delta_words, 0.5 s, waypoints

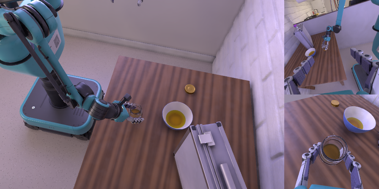R 36 952 478, 60 73 32, 47 0 -89, 67. L -35 643 888, -15 43 -89, -98 5 19, 116. Camera 1005, 6 85 52, 100 -7 0

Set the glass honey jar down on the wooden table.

R left 1 down 14 tipaway 0 close 10 L right 0 tipaway 0
